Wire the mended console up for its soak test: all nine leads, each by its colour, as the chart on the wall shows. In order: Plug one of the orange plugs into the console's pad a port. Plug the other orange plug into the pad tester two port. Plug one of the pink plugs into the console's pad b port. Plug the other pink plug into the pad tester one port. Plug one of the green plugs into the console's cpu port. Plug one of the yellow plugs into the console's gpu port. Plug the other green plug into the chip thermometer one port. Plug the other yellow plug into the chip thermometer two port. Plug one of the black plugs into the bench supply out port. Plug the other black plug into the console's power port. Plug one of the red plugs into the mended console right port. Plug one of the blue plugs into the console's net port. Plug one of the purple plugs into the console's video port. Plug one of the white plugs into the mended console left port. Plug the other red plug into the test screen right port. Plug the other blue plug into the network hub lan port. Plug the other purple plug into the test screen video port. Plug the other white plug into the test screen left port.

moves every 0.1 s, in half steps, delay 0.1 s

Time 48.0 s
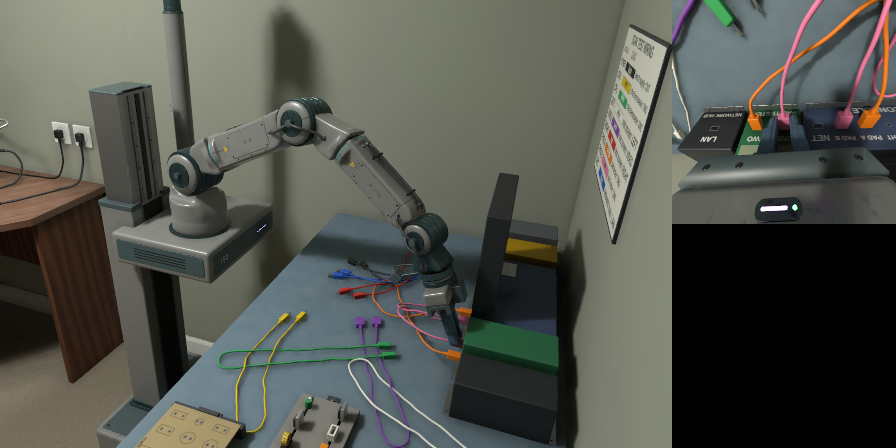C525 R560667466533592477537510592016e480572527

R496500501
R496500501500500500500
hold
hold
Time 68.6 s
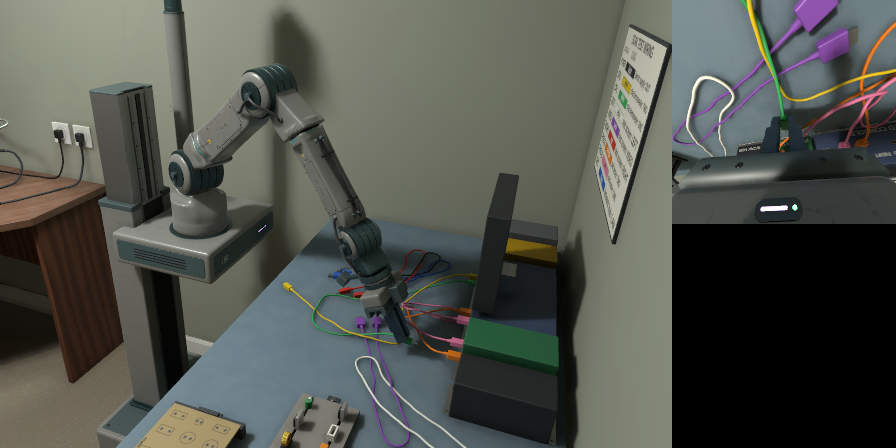C525 R534667473542588477548500587011e461551526

R543438590
R550462604500496500500
R554484611500496500500
R554496611500496500500
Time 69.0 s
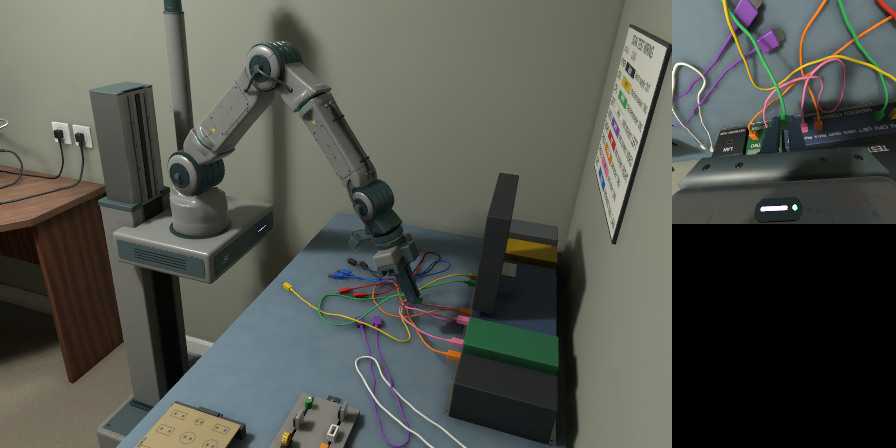C525 R542656490542588478547500588011e463545540

R554502613500496500500
R554504613500496502500
R554504611500496502500
R554504613500496500500e528518589
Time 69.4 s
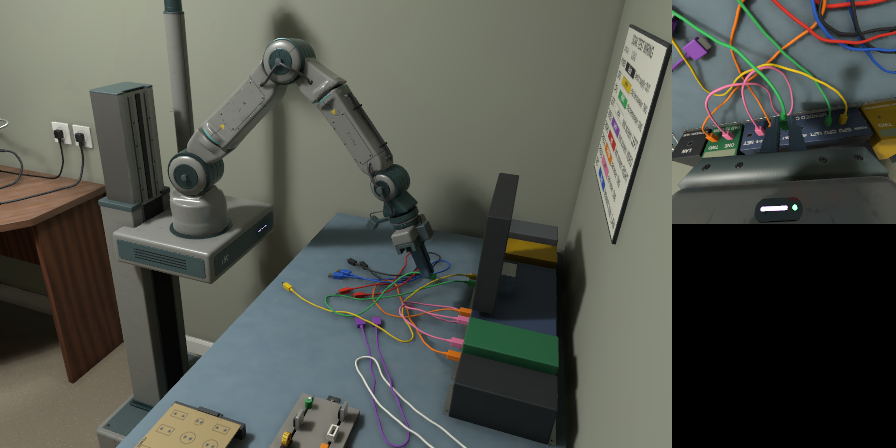C525 R555656517543588479544500590011e472546561

R552502613500496500500
R552502613500496500500
R554504611500496500500
R554506609
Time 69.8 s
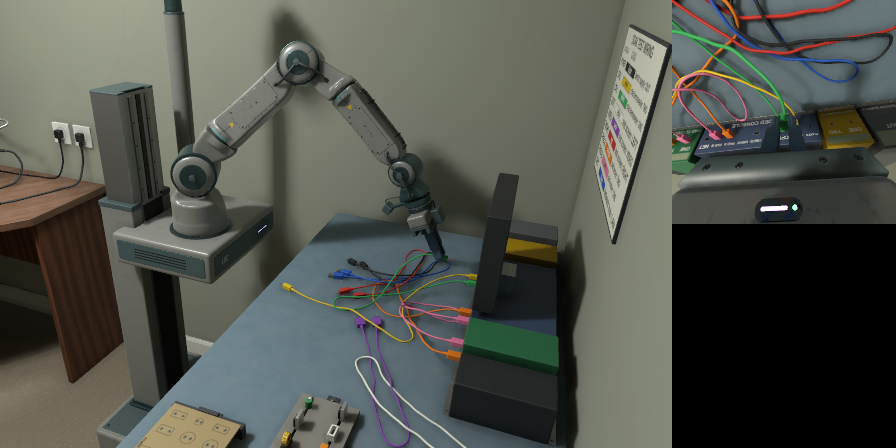C525 R565656538543588480541500591011e476550575

R555508605500496500500
R558516596
R558532569
R555546544500498498500
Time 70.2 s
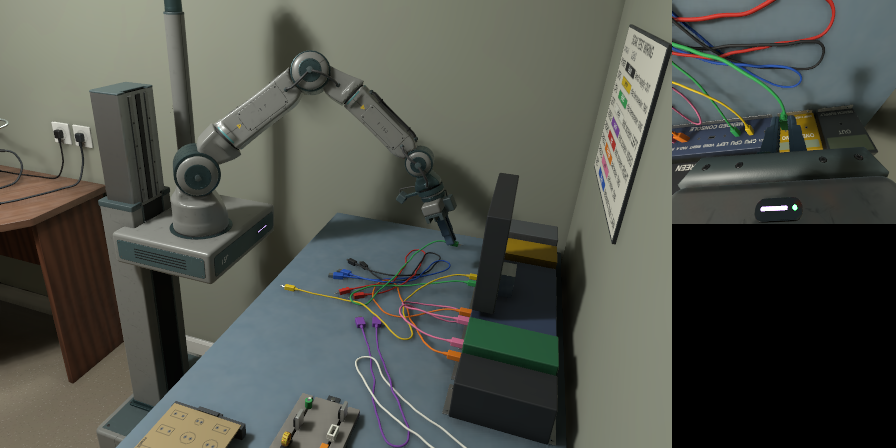C525 R579659562543588481539500592011e483562592

R547548517
R537540500
R519522496
hold
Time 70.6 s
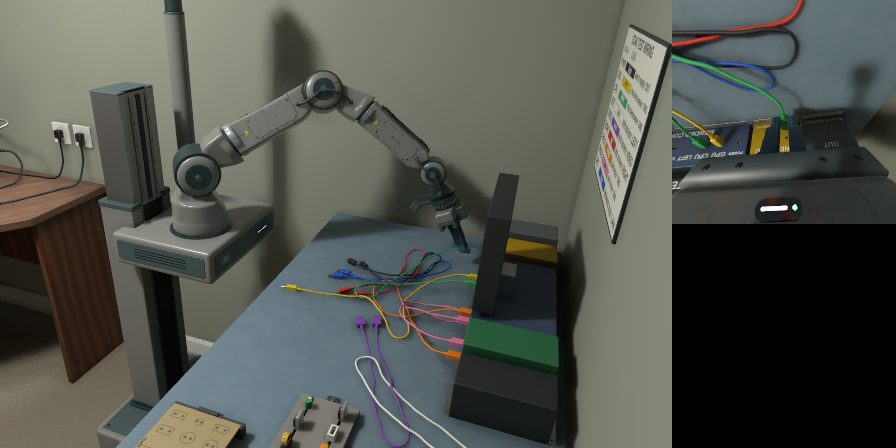C525 R588667566544588482538500592011e488570592

R500500500
R500500500
hold
hold
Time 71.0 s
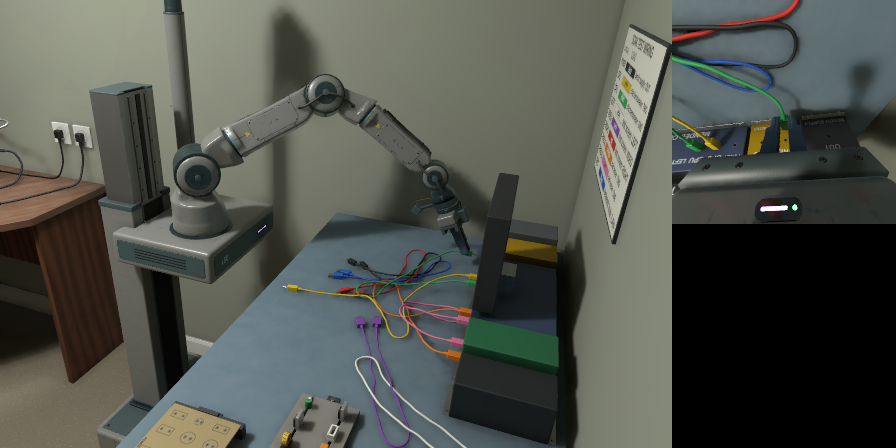C525 R589668566544588482538500592011e489571592

hold
R510494492498498501500
R520490486
R520492486
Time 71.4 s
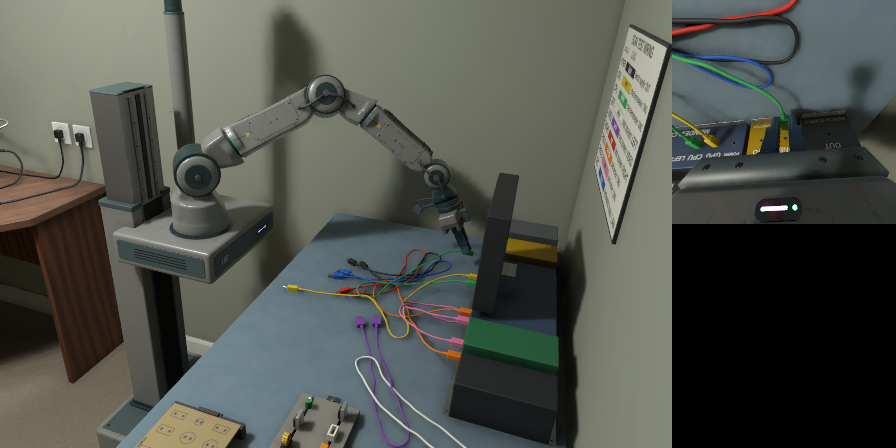C525 R591667564544588481537501593011e490573591

R516496492
R516498493
R518500492
R518500492
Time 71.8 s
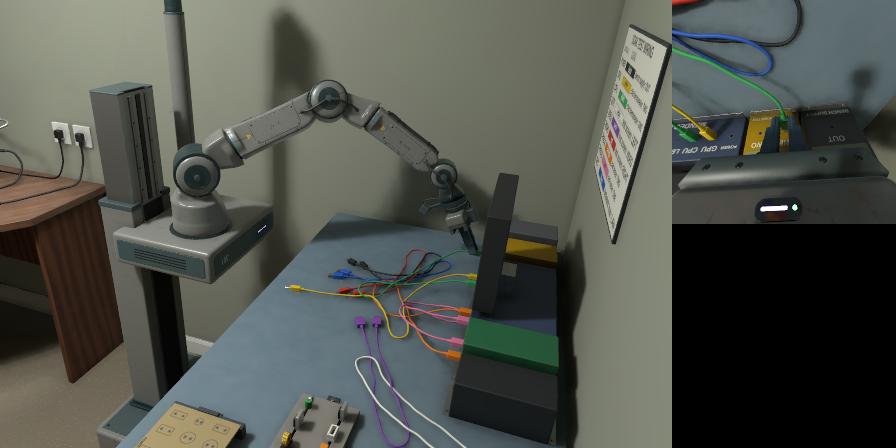C525 R594667563544588481537501593011e492575589

R520498492499500498500
R523500491
R523500491499500496500
R522500493
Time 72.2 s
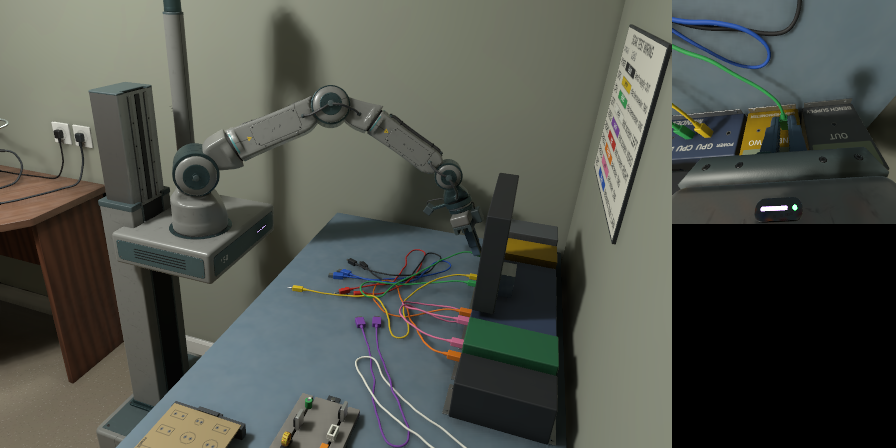C525 R597667562543588481537502593011e493578588

R514498495
R504498499
R496498501500498498500
R493498503
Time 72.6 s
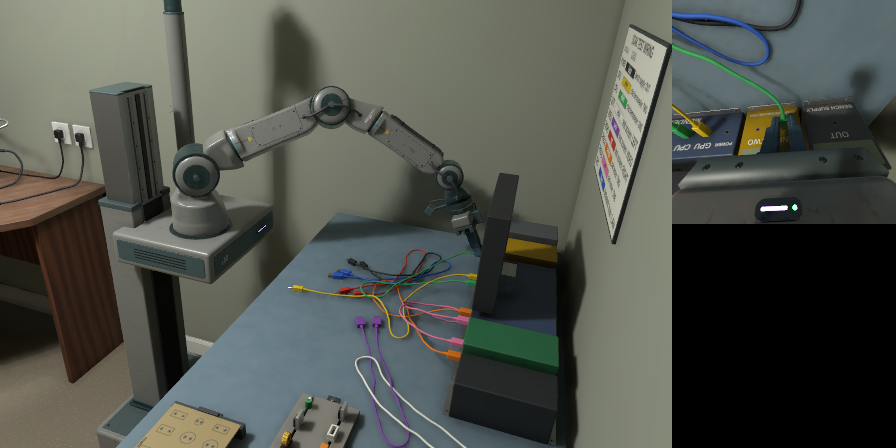C525 R597667562544588481537501593011e493577588

hold
hold
R496498501500502500510
R496498501500502500507
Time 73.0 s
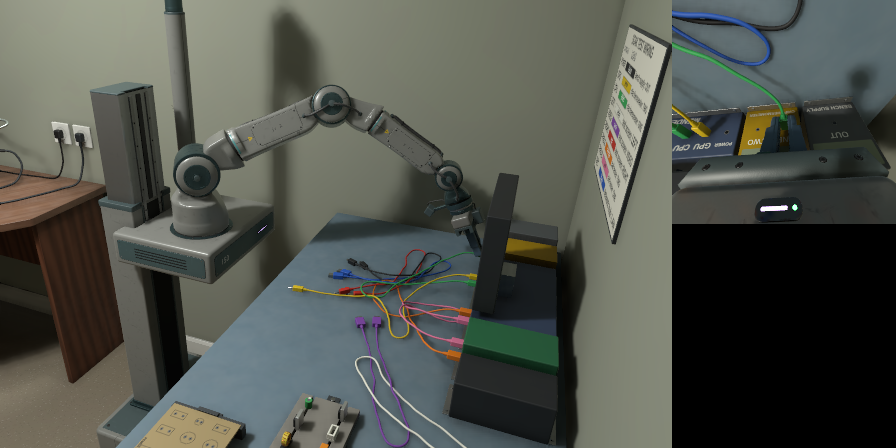C525 R597667562544588481537501593021e493577588

R496494501
R487476503500500502500
R471452508500496502500
R449436509500482500500
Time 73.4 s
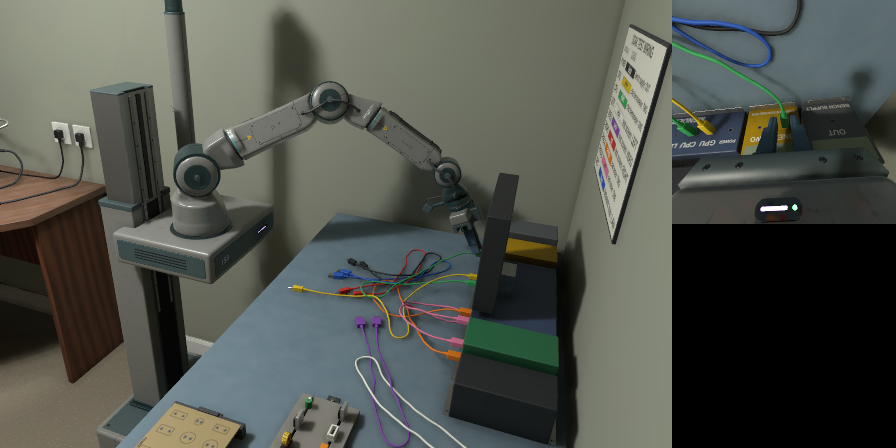C525 R595664562544588481537501593018e492575588

R431442504500466498500
R426462493500450498500
R427484487500438500500
R430496482502432500500
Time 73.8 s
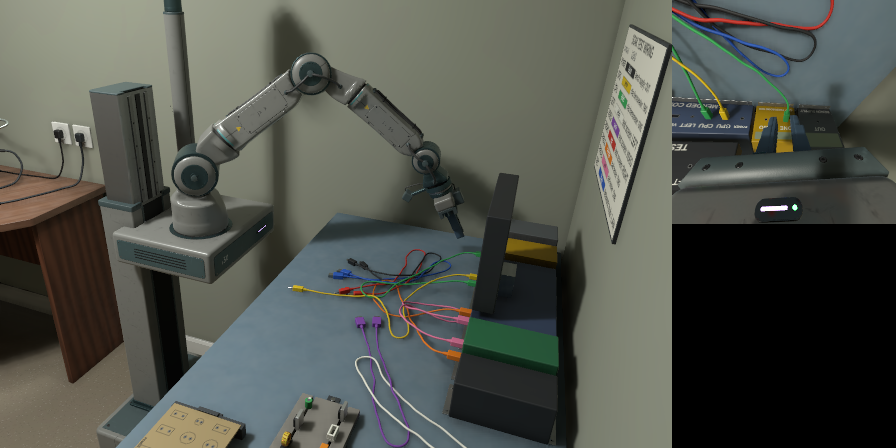C525 R578654562548588497504502600018e479553574

R430496482502432500500
R428496481502432499500
R428498483502430499500e457490379
R427498479502430499500
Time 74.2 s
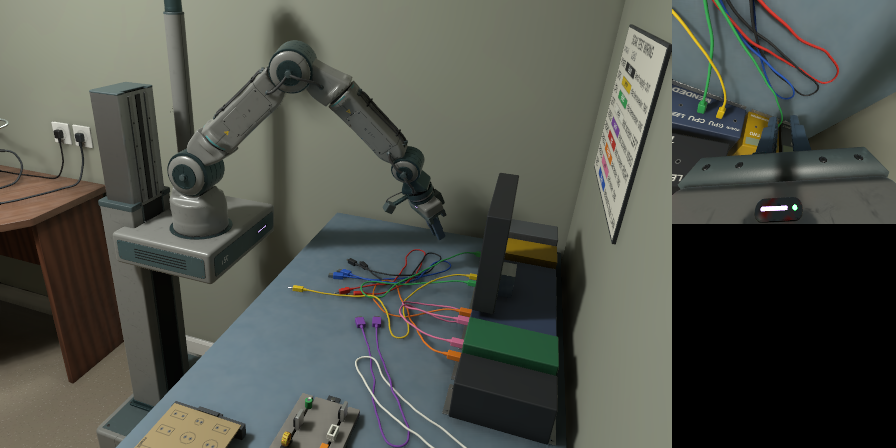C525 R565654559545588517461502592018e472548553

R427498479502432499500
R425500478502432499500
R425502478502432500500
R423500476502432500500
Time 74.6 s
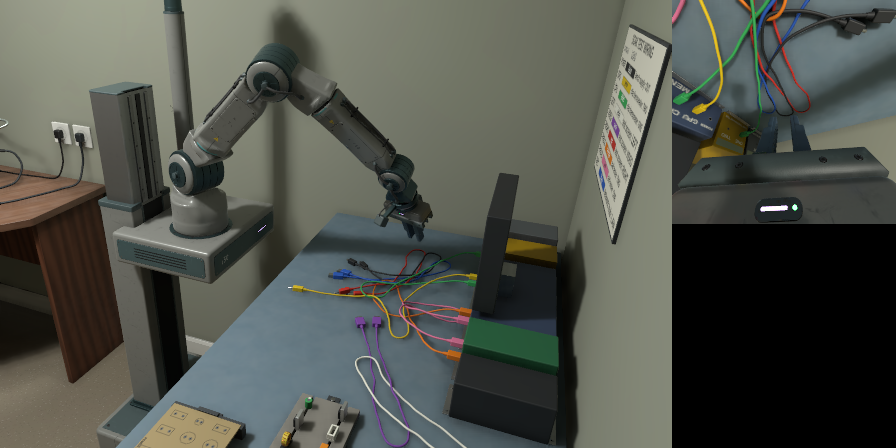C525 R547654554529588538418502558018e461549529

R422500473502432500503
R422502473502432500500
R422502473500432500500
R422504472500432500500
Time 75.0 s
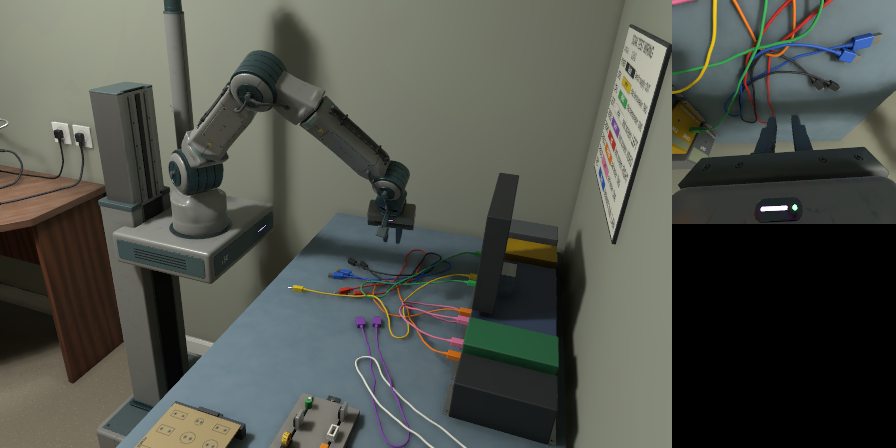C525 R530655549507588547401501511021e456551520

R421502471502434500500
R421502469502434500500
R421502469500432502500
R423504470500432502500
